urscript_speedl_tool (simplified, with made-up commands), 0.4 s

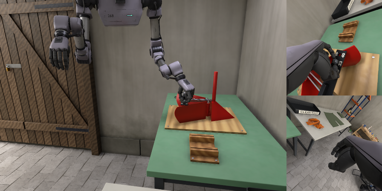R -367 121 906, 0 100 0, 15 0 -99, 27, tips 15 26 125, 22 68 126, 5 68 125, -13 68 121, -33 69 109. L 247 388 1123, -1 100 0, -59 -1 81, 11, tips 15 -28 109, 23 -66 110, 5 -43 74, -11 -40 66, -27 -38 59. Base. Camera 516, -1 29 96, 100 3 0

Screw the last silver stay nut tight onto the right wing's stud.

right: speedl(in_tool([0.000, 0.000, 0.000, 0.00, 0.00, 0.00]), a=5)
right: rq_move(182)
right: set_thumb([0.000, 0.000, 0.000])
right: set_index([0.000, 0.000, 0.000])
right: set_middle([0.000, 0.000, 0.000])
right: set_ring([0.000, 0.000, 0.000])
right: set_little([0.000, 0.000, 0.000])
left: speedl(in_tool([0.001, 0.009, 0.000, 0.00, 0.01, -2.11]), a=5)
left: rq_move(226)
left: set_thumb([0.000, 0.000, 0.000])
left: set_index([0.000, 0.000, 0.000])
left: set_middle([0.000, 0.000, 0.000])
left: set_ring([0.000, 0.000, 0.000])
left: set_little([0.000, 0.000, 0.000])
set_base([0.000, 0.000, 0.000])
